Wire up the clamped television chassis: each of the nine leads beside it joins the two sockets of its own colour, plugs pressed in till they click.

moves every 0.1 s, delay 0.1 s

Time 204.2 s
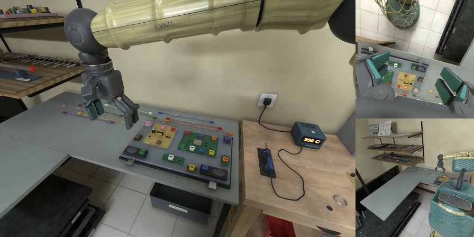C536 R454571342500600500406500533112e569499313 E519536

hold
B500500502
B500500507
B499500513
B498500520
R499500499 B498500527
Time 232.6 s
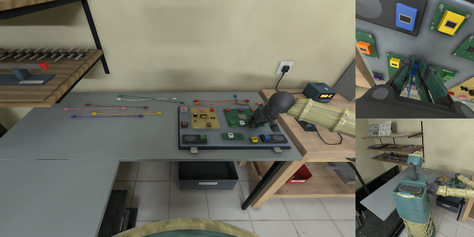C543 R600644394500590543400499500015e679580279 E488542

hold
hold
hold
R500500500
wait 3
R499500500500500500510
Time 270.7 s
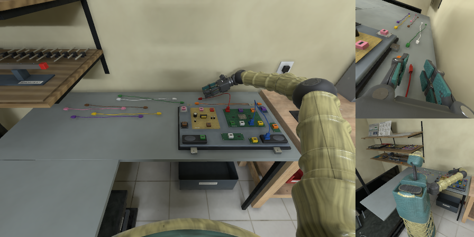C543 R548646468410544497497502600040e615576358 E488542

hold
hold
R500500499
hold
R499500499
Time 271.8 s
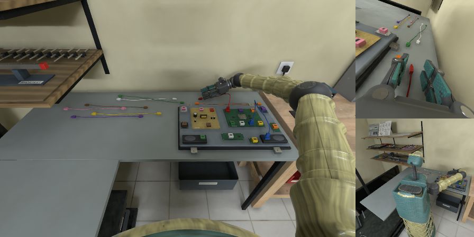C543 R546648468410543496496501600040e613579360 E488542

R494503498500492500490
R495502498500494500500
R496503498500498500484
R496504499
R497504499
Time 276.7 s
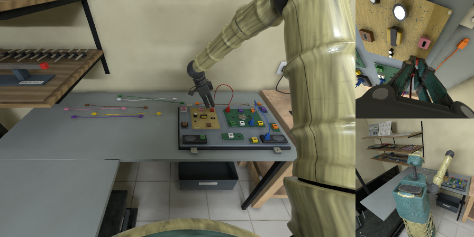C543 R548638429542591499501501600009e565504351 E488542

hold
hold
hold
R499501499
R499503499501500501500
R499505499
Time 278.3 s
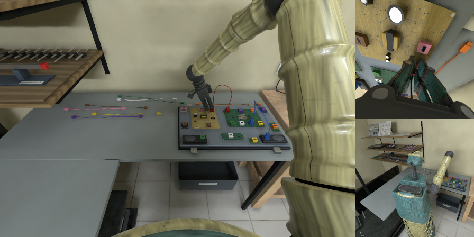C543 R547643429543590500500500600009e563506353 E488542

R500512500
R500513499
R500501501500500500500
R500501500499500501500
hold
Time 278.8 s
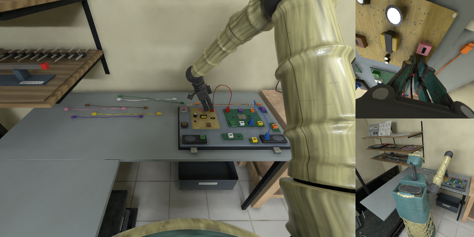C543 R547644429544590500501500600009e561507353 E488542

hold
hold
hold
R500501500500500502500
hold
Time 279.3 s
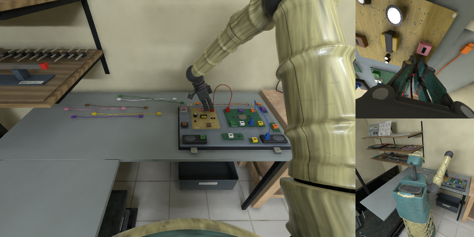C543 R547643428543590500501500600009e562507353 E488542

hold
R499501500500500501514
hold
R500501500
hold
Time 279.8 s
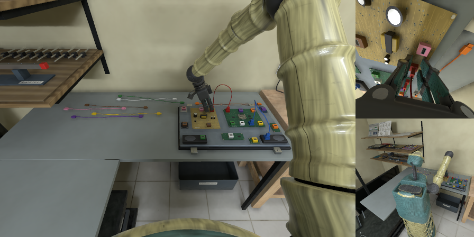C543 R547644428542591500500500600023e562507352 E488542

R497492499500500503500
R490480499500500509500e525491491
R486470500500500516500e545490487
R485466500500500523500e561494484
R482465500500500527500e567501482
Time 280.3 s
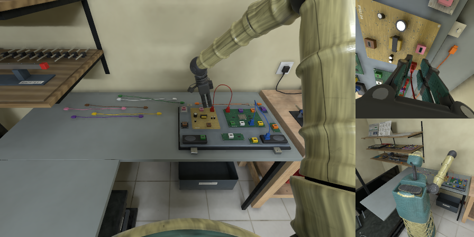C543 R543635429525597500500500600023e573504349 E488542

R478462500499500528500e567508482
R474454501499500525500e555508484
R473446502500500520500e538503485
R465448503500500518517e524504491
R453460504500500520500e515512501
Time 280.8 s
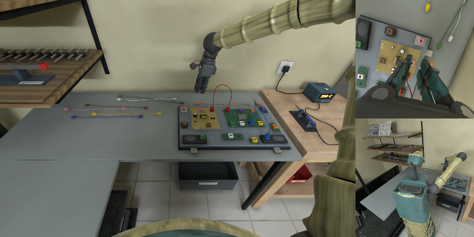C543 R529610429481598500500500600023e602505340 E488542

R444479507500500522500e509522511
R438498508500500524500e507534519
R436510508500500526500e506544525
R435514508500500527500e505551527
R436516508500500526500e502557528
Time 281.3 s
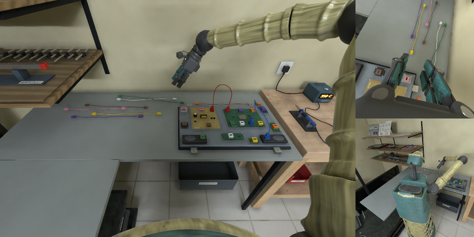C543 R498605433443582500500501600040e606518346 E488542

R436518507500500526500e495558528
R437518507500500524500e487553526
R438517507500501521500
R439517507500501518500
R439518506500500513500
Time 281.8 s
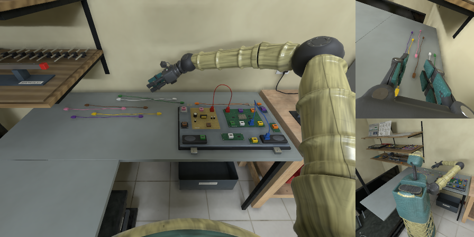C543 R464614437415552499500501600040e600545361 E488542

R437517506501501508500e460538520
R435516506501503504500e453525517
R435516505500504502500e448516514
R435515505500505501500e445514512
R435516505500506500500
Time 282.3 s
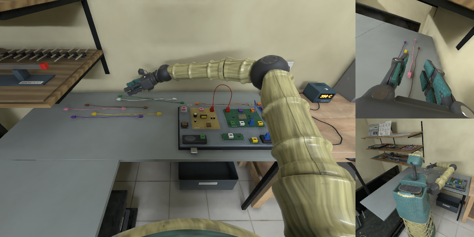C543 R430622442410543502503501600040e577562371 E488542

R436517505500506500500
R435515505501506500500
R435515505501507500500
R435516505500508500500
R435516505500507500500
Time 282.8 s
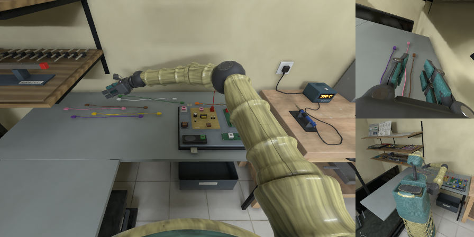C543 R396630445410543512514501599040e545568373 E488542

R437516504500507500500e434521489
R441519505501506500500e436525484
R450522505501505500500
R463524504500504500500
R475526503500503500500
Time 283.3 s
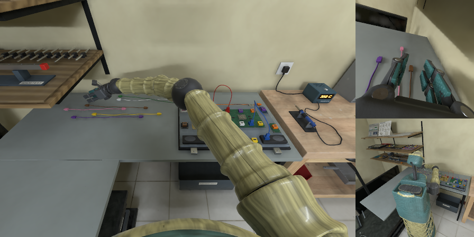C543 R366640449412543520523501597040e509580366 E488542

R483522503
R488516501501502500500
R494508499
hold
hold
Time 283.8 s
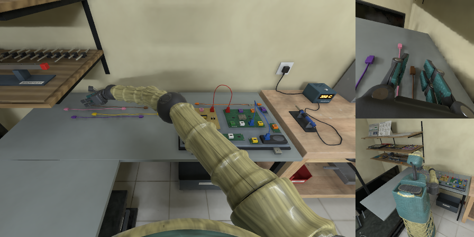C543 R359648450413543523525500597040e496590360 E488542

hold
hold
hold
R500500500
R500500501
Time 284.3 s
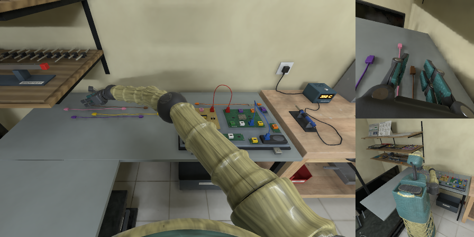C543 R359648450413543523526500597040e496590360 E488542

hold
R500500500
hold
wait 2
R498501500
R497501500
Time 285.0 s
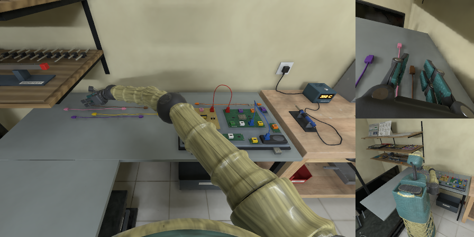C543 R359649450413543523526500597040e496591360 E488542

R495502500500500501500
R495502501500500501490
R496503501
R498504501500500500488
R497505500
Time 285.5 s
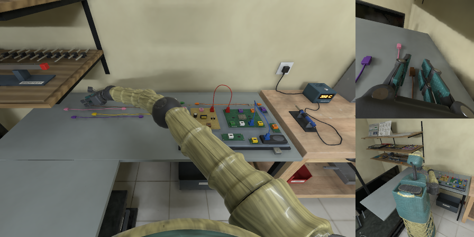C543 R357650451412542523525500597027e491594357 E488542

R497505500
R497504501
R497504501
R496504500
R500500500
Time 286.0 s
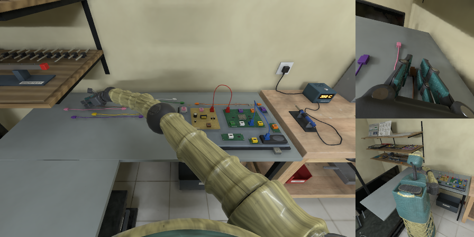C543 R355652451412542523525501597023e486598354 E488542

hold
hold
hold
hold
hold
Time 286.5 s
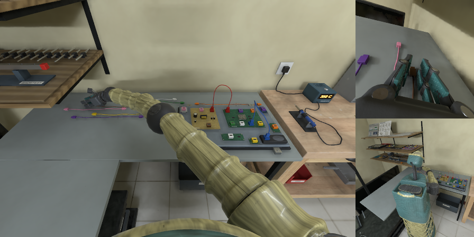C543 R355652451412542523525500597024e487598354 E488542

hold
R500500500500500500476
hold
hold
hold
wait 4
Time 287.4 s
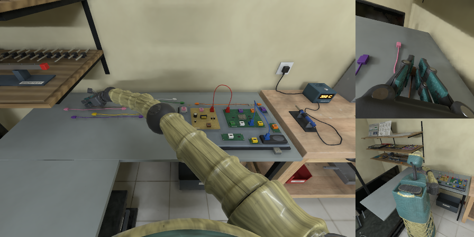C543 R355652451412542523525500597015e486598354 E488542

Re502502501
R500499499
R500487499e508493506
R499473499e511482509
R504469495e524470516
